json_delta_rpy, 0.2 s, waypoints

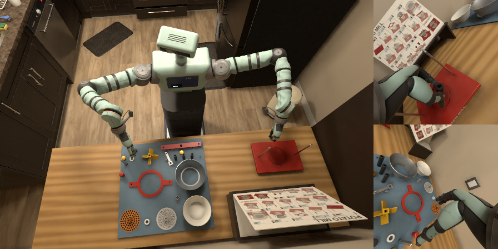R 508 -290 286, 3 -14 -99, 91 42 -4, 81, tips 13 -10 103, 18 89 104, 3 90 105. L 468 480 149, 0 0 -100, -99 15 0, 5, tips 13 -27 104, 13 -50 105, 5 -38 53. Base. Camera 847 -25 1207, -43 3 -90, 8 100 -1

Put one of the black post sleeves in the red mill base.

{"right": {"position": {"x": 0.1, "y": 0.0, "z": -0.1}, "rotation": {"roll": 0.1, "pitch": 0.0, "yaw": 0.0}}, "left": {"position": {"x": 0.9, "y": -1.1, "z": 2.1}, "rotation": {"roll": -0.5, "pitch": 0.1, "yaw": 0.2}, "grip": 0.00, "thumb": {"thumb_x": 1.7, "thumb_y": -13.4, "thumb_z": -4.6}, "index": {"index_x": 3.0, "index_y": 13.7, "index_z": -5.0}, "middle": {"middle_x": 0.0, "middle_y": 0.0, "middle_z": -0.1}}}
